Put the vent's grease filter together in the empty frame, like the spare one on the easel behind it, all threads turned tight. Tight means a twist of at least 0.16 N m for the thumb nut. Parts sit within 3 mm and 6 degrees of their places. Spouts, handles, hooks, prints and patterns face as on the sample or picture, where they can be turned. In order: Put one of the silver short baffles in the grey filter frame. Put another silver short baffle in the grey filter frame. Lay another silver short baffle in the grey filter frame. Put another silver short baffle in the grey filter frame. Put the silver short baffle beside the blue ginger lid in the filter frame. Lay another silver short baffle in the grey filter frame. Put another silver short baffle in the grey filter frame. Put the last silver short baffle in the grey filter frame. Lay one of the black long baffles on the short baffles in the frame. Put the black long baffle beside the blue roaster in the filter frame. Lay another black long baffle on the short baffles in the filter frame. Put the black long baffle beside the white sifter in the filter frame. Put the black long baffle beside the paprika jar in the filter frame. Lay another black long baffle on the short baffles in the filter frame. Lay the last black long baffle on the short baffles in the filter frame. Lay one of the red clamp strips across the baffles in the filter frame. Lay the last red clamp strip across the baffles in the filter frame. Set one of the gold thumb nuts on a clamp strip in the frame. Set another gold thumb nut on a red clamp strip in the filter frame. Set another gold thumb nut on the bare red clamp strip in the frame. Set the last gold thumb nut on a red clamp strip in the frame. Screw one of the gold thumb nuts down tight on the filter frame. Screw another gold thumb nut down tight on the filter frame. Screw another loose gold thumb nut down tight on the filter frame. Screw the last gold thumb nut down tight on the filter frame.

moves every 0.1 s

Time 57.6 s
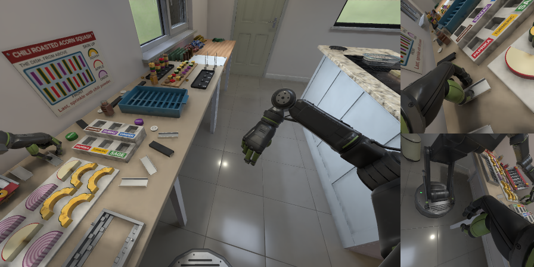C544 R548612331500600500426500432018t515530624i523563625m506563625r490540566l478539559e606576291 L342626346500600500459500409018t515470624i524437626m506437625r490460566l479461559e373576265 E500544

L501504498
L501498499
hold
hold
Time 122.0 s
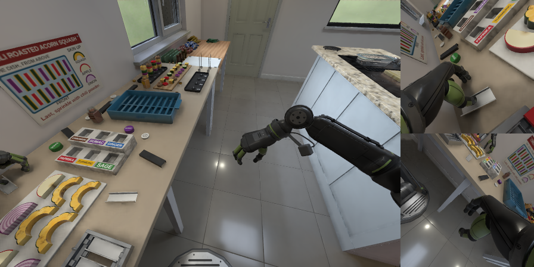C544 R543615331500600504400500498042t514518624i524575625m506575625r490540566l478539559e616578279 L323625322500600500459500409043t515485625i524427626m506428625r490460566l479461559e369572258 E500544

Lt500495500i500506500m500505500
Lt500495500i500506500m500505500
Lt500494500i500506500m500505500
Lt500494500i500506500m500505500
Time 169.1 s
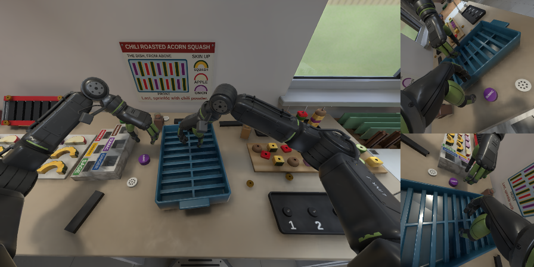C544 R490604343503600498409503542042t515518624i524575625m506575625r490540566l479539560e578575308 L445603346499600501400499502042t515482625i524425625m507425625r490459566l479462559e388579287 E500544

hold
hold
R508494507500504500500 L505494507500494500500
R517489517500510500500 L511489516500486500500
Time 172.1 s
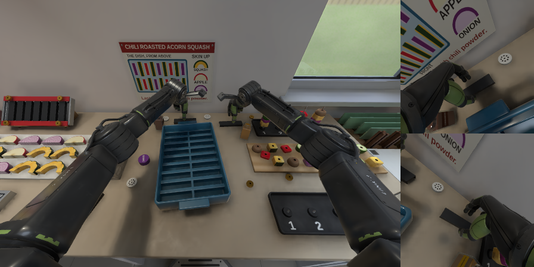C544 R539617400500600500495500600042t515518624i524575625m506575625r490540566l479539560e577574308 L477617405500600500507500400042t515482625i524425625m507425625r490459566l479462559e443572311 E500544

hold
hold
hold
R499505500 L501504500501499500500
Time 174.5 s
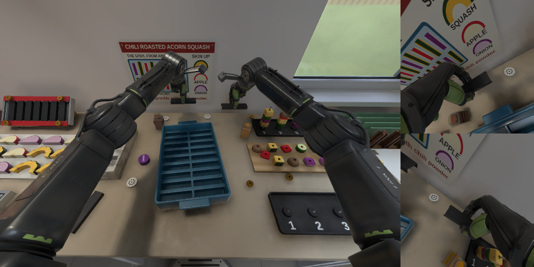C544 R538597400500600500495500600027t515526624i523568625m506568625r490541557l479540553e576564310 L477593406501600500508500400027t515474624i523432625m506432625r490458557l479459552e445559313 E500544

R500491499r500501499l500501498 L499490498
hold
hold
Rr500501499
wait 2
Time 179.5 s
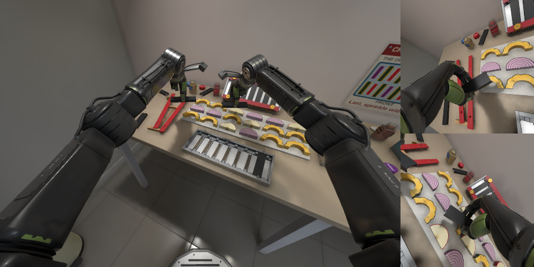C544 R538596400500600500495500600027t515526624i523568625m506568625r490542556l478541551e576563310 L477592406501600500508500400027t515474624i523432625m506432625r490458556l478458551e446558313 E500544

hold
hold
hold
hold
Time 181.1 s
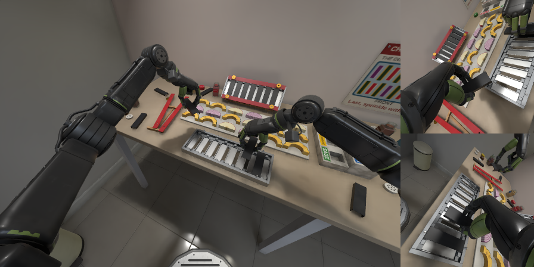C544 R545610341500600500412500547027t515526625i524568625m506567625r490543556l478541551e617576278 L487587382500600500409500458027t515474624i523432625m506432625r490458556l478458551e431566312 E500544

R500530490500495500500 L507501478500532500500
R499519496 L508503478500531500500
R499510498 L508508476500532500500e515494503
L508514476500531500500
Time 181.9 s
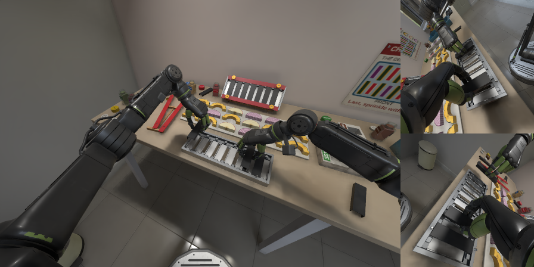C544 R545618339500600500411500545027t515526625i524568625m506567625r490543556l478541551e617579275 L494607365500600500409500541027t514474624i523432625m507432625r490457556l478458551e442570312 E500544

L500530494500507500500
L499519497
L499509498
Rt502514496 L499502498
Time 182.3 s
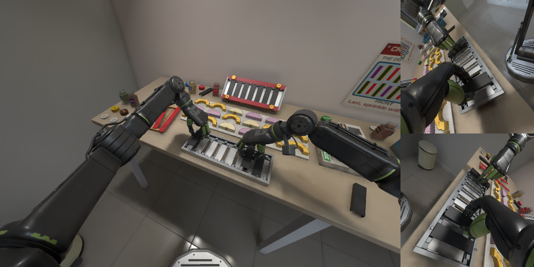C544 R545618339500600500411500545027t515526625i524568625m506567625r490543556l478541551e617579275 L494614364500600500411500545027t514474624i523432625m507432625r490457556l478458551e444574311 E500544

hold
hold
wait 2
L499498499
hold
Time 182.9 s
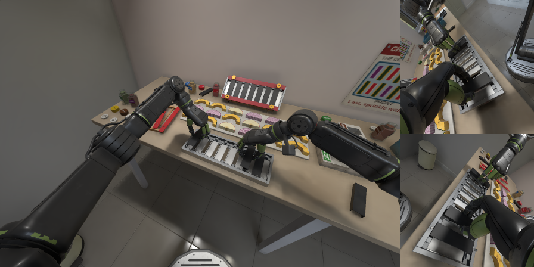C544 R545618339500600500411500545027t516526624i524568625m506567625r490543556l478541551e617579275 L494614364500600500411500545027t514474624i523432625m507432625r490457556l478458551e444574311 E500544

Lt502486496
hold
hold
R500499498497498501500 L501502498498499502500
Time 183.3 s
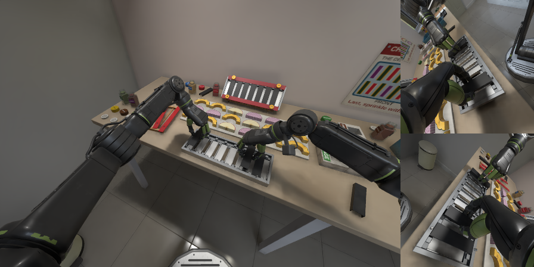C544 R545618339500600500411500545027t516526624i524568625m506567625r490543556l478541551e617579275 L494614364500600500411500545027t515474624i523432625m507432625r490457556l478458551e444574311 E500544

R500500497494497501500 L503504499496498504500
R500501499496498501500 L502505499
R500503499 L500505498500499501500e502496502
R499502500 L498506498
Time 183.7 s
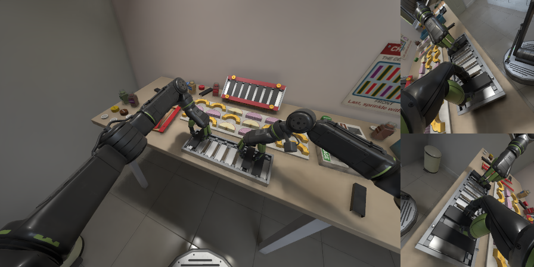C544 R546619339498600495409501542027t516526624i524568625m506567625r490543556l478541551e616580276 L496617364497600496410499543027t515474624i523432625m507432625r490457556l478458551e448572312 E500544

R499501500 L497505498
R499505499503500498500 L499504498500500500500
R499509498505500497500 L500502500
R499507497504500498500 L500504500503500499500
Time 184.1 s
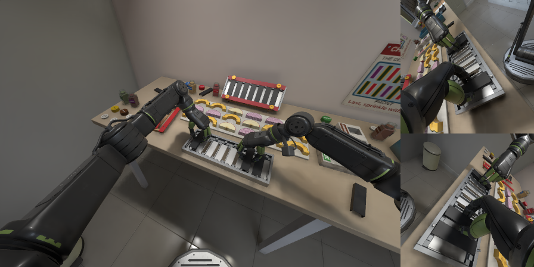C544 R546622339501600498409501542027t516526624i524568625m506567625r490543556l478541551e617581275 L496619365496600496410498543027t515474624i523432625m507432625r490457556l478458551e450572312 E500544

R499504498 L499507497505500498500e481511499
R498502499501500500500 L497507495504500498500
R498500499 L497505496
L499502497500500499500
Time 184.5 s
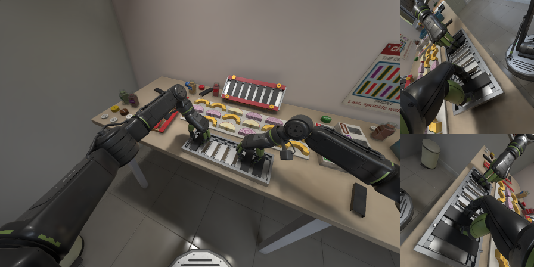C544 R546623339501600500409501542027t516526624i524568625m506567625r490543556l478541551e617581274 L496622364498600501410498543027t515474624i523432625m507432625r490457556l478458551e443576311 E500544

hold
hold
hold
R498499499t500511498i500495499m499494499 L500499498t502489498i500506499m499505499
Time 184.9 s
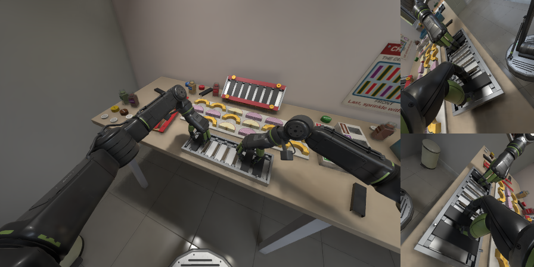C544 R546623339501600500409501542027t516526624i524568625m506567625r490543556l478541551e617581274 L496623364499600501410498543027t515474624i523432625m507432625r490457556l478458551e442576311 E500544

R497498500t500504500i500498500m500498500 Lt500496500i500502500m500502500
R498497500t500499500i500501500m500501500 L501497498t500501500i500499500m500499500
R499495499t500498500i500504500m500504500 L500495498t500503500i500496500m500496500
R499489499t500498500 L499486498
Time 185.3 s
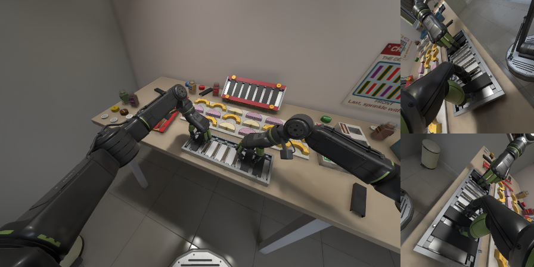C544 R545622339501600500409501542032t516523625i524570625m506570625r490543556l478541551e617581274 L496621364499600501410499543033t515477625i524430625m506429626r490457556l478458551e443576311 E500544

R499482499t500501500i499500500m500500499 L499477499t500498500i499500500m500500499
R500477499t500495500i500504500m500504500r500498503l500500502 L498471499t500504500i500496500m500496500r500501502l500501502
R500477498i500504500m500505500r500497504l500499503 L498470499m500496500r500501504l500501503
R500482498r500498506l501498506 L497476499r500503505l501502506
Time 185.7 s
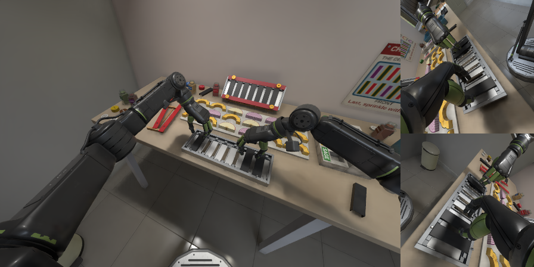C544 R546613339501600501409501542041t516519625i524574625m506574625r490541559l478541553e617578275 L496609364499600501410498543040t515480625i524426625m506425625r490458559l478459553e442571312 E500544

R499488499t499499500l500499504 L498485499r500501506l500501504
R499493499l500500503 L498492499l500500503
Rr500500502l500500502 Lr500499503l500500502
Rr500500502 Lr500500502
Rr500500502l500500502
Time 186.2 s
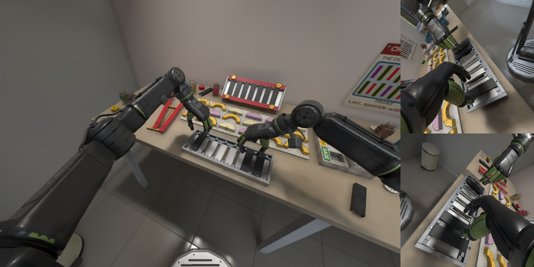C544 R546611339501600500409501542042t515518625i524575625m506575625r490540564l478540558e617577276 L495607364499600501410498543041t515481625i524425625m506425625r490459565l478460558e442569312 E500544

Rr500500502 Lr500501501l501500501
Rl501500501
Rl501499501 Lr500500501
L499500498l500501501
hold
L499499499
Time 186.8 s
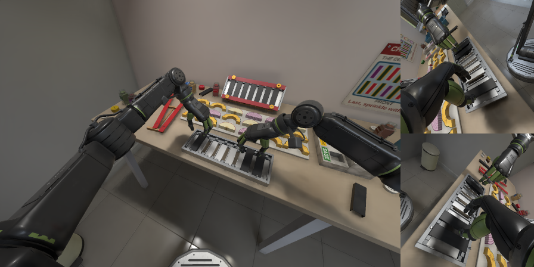C544 R546611339501600500409501542042t515518625i524575625m506575625r490540566l479539560e617577276 L495607364499600501410498543041t515481625i524425625m506425625r490460566l479461560e442569312 E500544

hold
hold
R499499499 B502500501
B507502505
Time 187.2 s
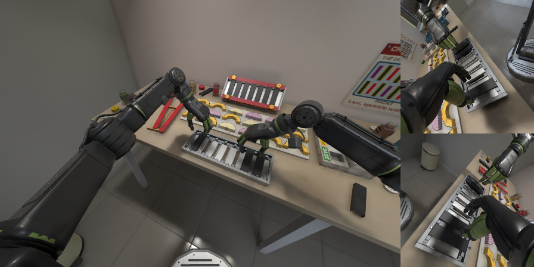C544 R546611339501600500409501542042t515518625i524575625m506575625r490540566l479539560e617577276 L495607365499600501410498543041t515481625i524425625m506425625r490460566l478461560e442569313 E500544

B515506511
B522509516
B529511521
B536514526
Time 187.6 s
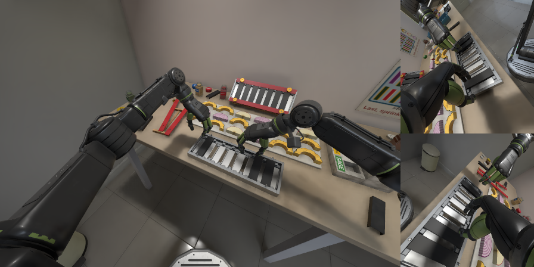C544 R545611339501600500409501542042t515518625i524575625m506575625r490540566l479539560e616577277 L495607365499600501410498543041t515481625i524425625m506425625r490460566l478461560e442569313 E500544

B542516530
B546518533
B549520536
B551521537
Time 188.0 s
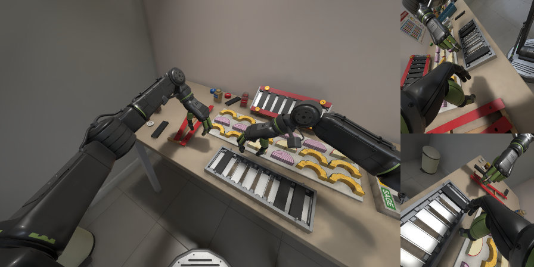C544 R545611339501600500409501542042t515518625i524575625m506575625r490540566l479539560e616577276 L495607365499600501410498543041t515481625i524425625m506425625r490460566l478461560e441569312 E500544

B554522539
B554522539
B553521539
B551520537
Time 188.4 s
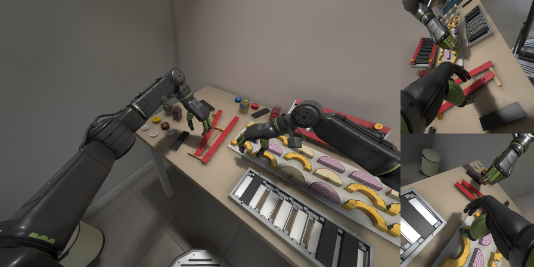C544 R546611338501600500409501542042t515518625i524575625m506575625r490540566l479539560e617577276 L495607364499600501410499543041t515481625i524425625m506425625r490460566l478461560e442569312 E500544

B548519535
B544518532
B539516529
B534513524
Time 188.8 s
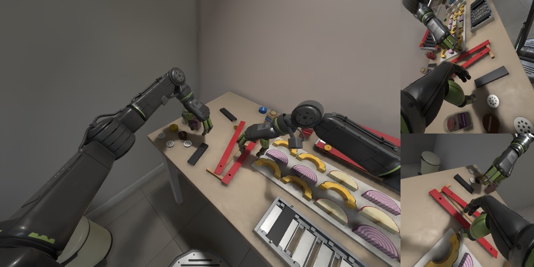C545 R546611338501600500409501542042t515518625i524575625m506575625r490540566l479539560e618577275 L496607364499600501410499543041t515481625i524425625m506425625r490460566l478461560e442569311 E500544

B528510520
B521508515
B513505509
B505502504
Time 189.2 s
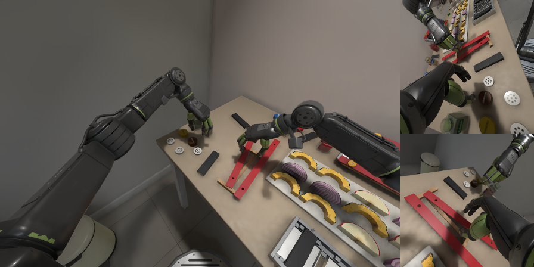C545 R546611338501600500409501542042t515518625i524575625m506575625r490540566l479539560e618577274 L496607364499600501410499543041t515481625i524425625m506425625r490460566l478461560e442569311 E500544

hold
hold
hold
hold
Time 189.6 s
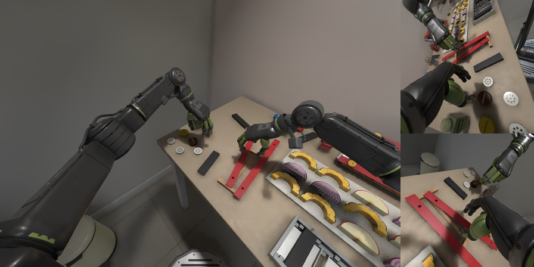C544 R546611339501600501409501542042t515518625i524575625m506575625r490540566l479539560e617577276 L496607364499600501410498543041t515481625i524425625m506425625r490460566l478461560e441569313 E500544

hold
hold
hold
hold
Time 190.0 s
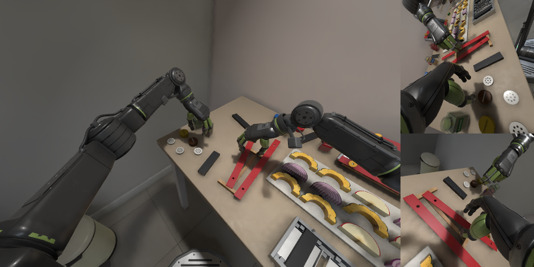C544 R546611339501600500409501542042t515518625i524575625m506575625r490540566l479539560e617577276 L496607364499600501410498543041t515481625i524425625m506425625r490460566l478461560e442569312 E500544

hold
R505490502500502500500 L502495490500501500500
R514481506500504500500 L505491480500503500500
R531480513500508500500 L509491465500506499500
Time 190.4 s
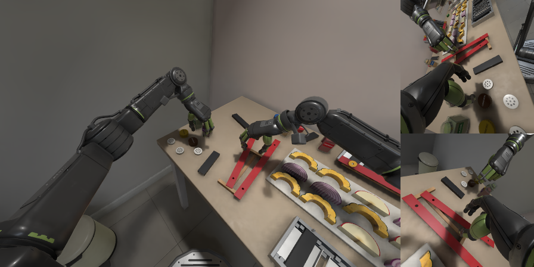C544 R549607340501600500411501545042t515519625i524575625m506575625r490540566l479539560e618575275 L497605360499600501411498545041t515481625i524425625m506425625r490460566l478461560e439571312 E500544

R546483519500512500500 L513494453499508499500
R553490522500514500500 L514504451499508499500
R555496523500515500500 L513513455499507499500
R555500523500515499500 L509520468499505499500e493518494
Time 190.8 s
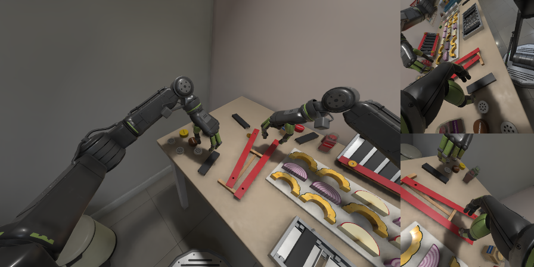C544 R571603350500600500422500562042t515519625i524575625m506575625r490540566l479539560e621572271 L503607341500600501416499555041t515481625i524425625m506425625r490460566l478461560e432581309 E500544

R555500524500515499500 L505523480499503500500
R555499524500515499500 L501520490
R555499524501515500500e498495506 L499514496
R555498523501515500500e496495509 L499507499
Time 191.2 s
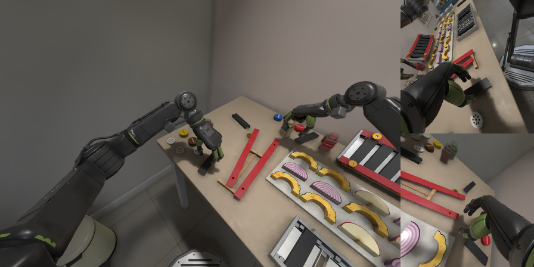C544 R596603361500600499438500578042t515519625i524575625m506575625r490540566l479539560e621571271 L504616336500600500418499557041t515481625i524425625m506425625r490460566l478461560e430586307 E500544

R554499523501515499500e493495514
R550507522501514499500
R546515520501512499500
R533522514500509499500
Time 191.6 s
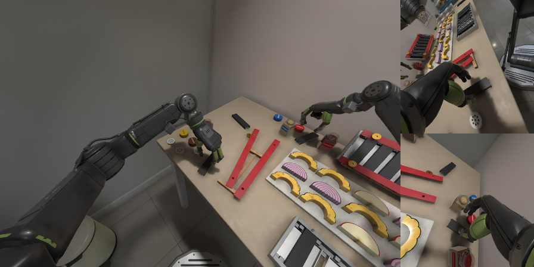C544 R619607371499600500455500590042t515519625i524575625m506575625r490540566l479539560e617570278 L504617336500600500418500557041t515481625i524425625m506425625r490460566l478461560e430586307 E500544

R520525509500506499500
R508522504
R502515500501501499500
R499507499
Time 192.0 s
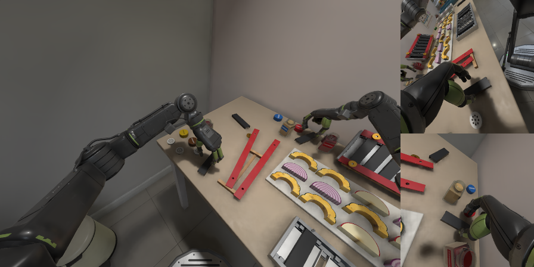C544 R625616373500600500461500592042t515519625i524575625m506575625r490540566l479539560e615573281 L504617335500600500418500557041t515481625i524425625m506425625r490460566l478461560e430586307 E500544

hold
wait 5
R498498499
hold
hold
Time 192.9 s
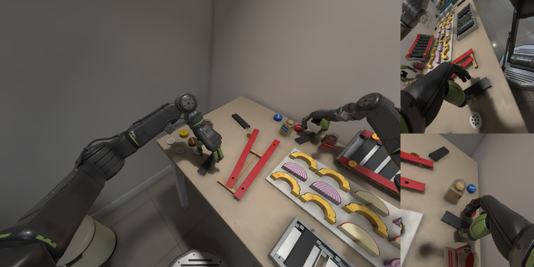C544 R625617374500600500461500592042t515519625i524575625m506575625r490540566l479539560e615573281 L504617336500600500418500557041t515481625i524425625m506425625r490460566l478461560e430586307 E500544

hold
R493503495 L499506498
R488509493 L500513498500499499500
R490513493 L500515498
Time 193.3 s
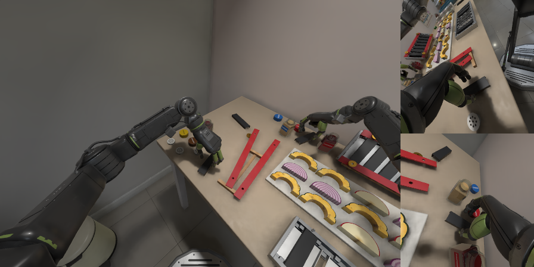C544 R622620372500600500461500592042t515519625i524575625m506575625r490540566l479539560e616575279 L505621335500600500417500556041t515481625i524425625m506425625r490460566l478461560e430588306 E500544

R494513496t500506500i500495500m500495500 L499513498t500494500i500505500m500505500
R497512497 L499512498
R498510499t500506500i500495500m500495500 L499509499t500494500i500505500m500505500
R499505499t500506500i500495500m500495500 L499504499500500500500t500495500i500505500m500505500
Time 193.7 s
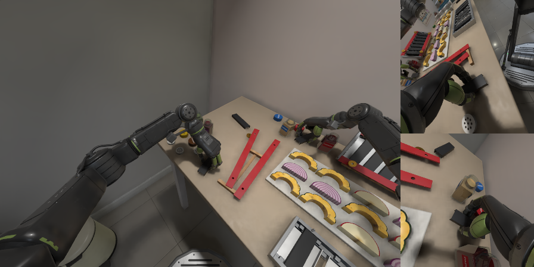C544 R621626372500600500461500592030t515525625i524570626m506570625r490540566l479539560e616577277 L505626335500600500417500556030t515475625i524430625m506430625r490460566l478461560e430590305 E500544

Rt500505500i500495500m500495500 L499501499t500495500i500505500m500505500
Rt500503499i500499500m500499500 Lt500497499i500501499m500501499
Rt501509498i499497499m500498499r500500499l500500498 Lt501491498i499503499m500503499r500500498l500499498
Rt501515496i499494498m500495498r500500497 Lt502486496i499505499m500505498r500500497l501500497
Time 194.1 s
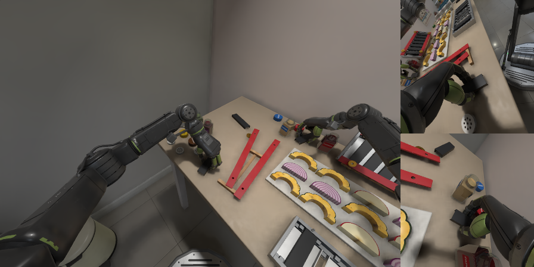C544 R622626372500600500461500592028t515526625i524569626m506569625r490540565l479539559e616577278 L505626335500600500417500556028t515474625i524431625m506431625r490460565l478461559e430590305 E500544

Rt501516496i499493498m500494498l501500497 Lt502485496i499507499m500506498r500500497l501499497
R498497499i499492498m500493498r500500497 L499498499t501485496i499508498m499508497r500500497l501499497
R499486499r500500497l501501497 L499489499r500500497
R499472499r500500497 L499478499r500500497l500500498
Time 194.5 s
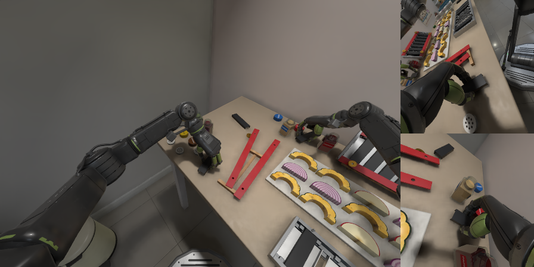C544 R621622372500600500461500592027t515527625i524568625m506569625r491540561l479539555e616577277 L505623335500600500417500556027t515474624i524432625m506432625r490460561l479460555e430590305 E500544

R499454499r500500497l500500498 L499471499m500507498r500500497l500500498
R499442499t502515496r500500497l500500498 L499469499
R499438499e500473508 L499475499r500499497l500499498
R498440499r499501498l500501498 L499484499
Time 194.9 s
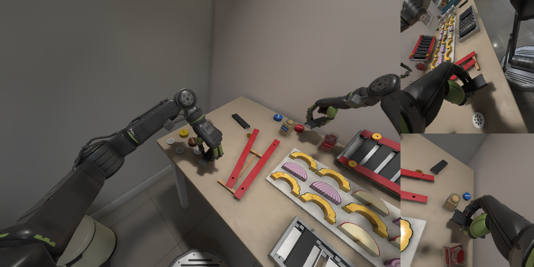C544 R621598372500600500461500592027t515527624i524568625m506569625r491540558l479540553e617568279 L505612335500600500417500556027t515473624i523432625m506431625r490459558l479459553e430585307 E500544

R499448499 L499492499
R499458499 Lr500499499l500499499
R499471499m500492497r500501499l500501499
R499481499
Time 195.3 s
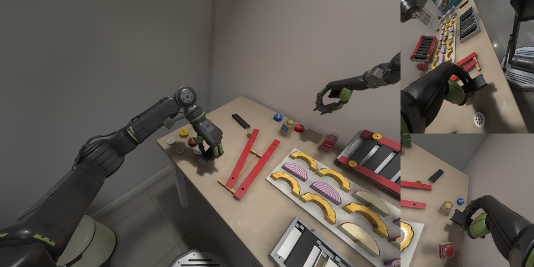C544 R622582372500600500461500592027t515527624i524568625m506568625r490541557l478541552e616560282 L505611335500600500417500556027t515473624i524432625m506431625r490458557l478458551e430584308 E500544

R498490499 Lr499499499
Rr500501499
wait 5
R499498498
hold
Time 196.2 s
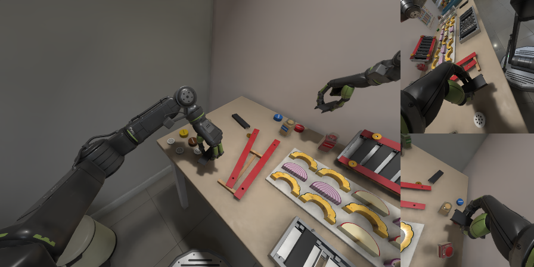C544 R621581372500600500461500592027t515527625i524568625m507568625r490542556l478541551e615559283 L505611335500600500417500556027t515473624i524432625m506431625r490458556l478458551e430584308 E500544

hold
hold
B500500498
B500501493
B499502485
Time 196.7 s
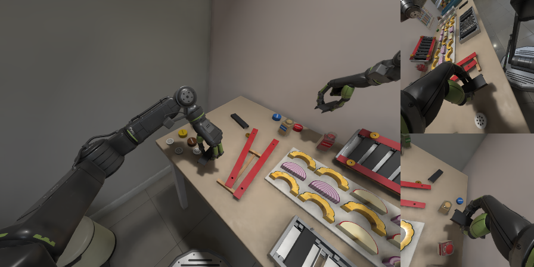C544 R621581372500600500461500592027t515527625i524568625m507568625r490542556l478541551e615559283 L505611335500600500417500556027t515473624i524432625m506431625r490458556l478458551e430584307 E500544

B499502477
B499503470
B498504462
B498505455
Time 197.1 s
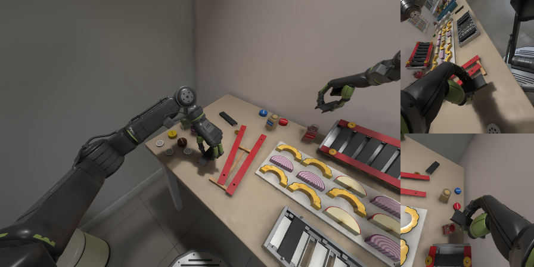C544 R622581372500600500461500592027t515527625i524568625m507568625r490542556l478541551e614559285 L505611335500600500417500556027t515473624i523432625m506431625r490458556l478458551e429584306 E500544

B498505449
B498506443
B498507437
B498507433
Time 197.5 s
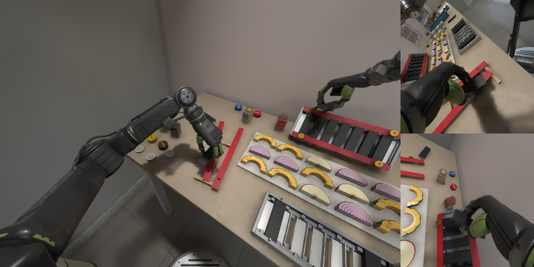C544 R621581372500600500461500592027t515527625i524568625m507568625r490542556l478541551e614559286 L505611335500600500417500556027t515473624i524432625m506431625r490458556l478458551e428584306 E500544

B497507429
B497508425
B497509422
B497509421
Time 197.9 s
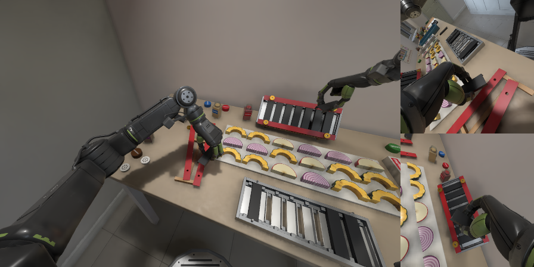C544 R621581372500600500461500592027t515527625i524568625m507568625r490542556l478541551e614559287 L505611335500600500417500556027t515473624i523432625m506431625r490458556l478458551e428584306 E500544

B497508419
B497508419
B497509418
B497509418
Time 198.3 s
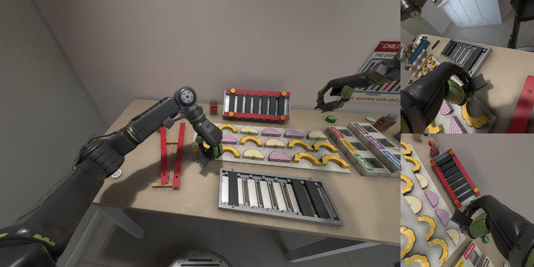C544 R621581372500600500461500592027t515527625i524568625m507568625r490542556l478541551e613559287 L505611335500600500417500556027t515473624i523432625m506431625r490458556l478458551e428584305 E500544

L498498499 B497508421
B497508424
B497508427
B498507431
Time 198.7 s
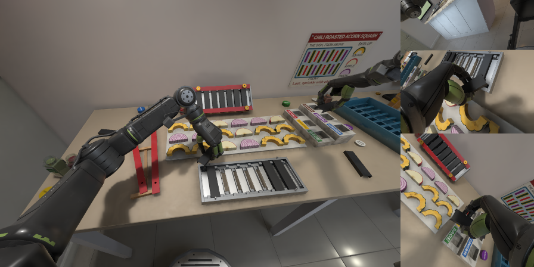C544 R621581372500600500461500592027t515527625i524568625m507568625r490542556l478541551e614559286 L505611335500600500417500556027t515473624i523432625m506431625r490458556l478458551e428584306 E500544

B498507436
B498506440
R498498499500500499500 B498506446
B498505452
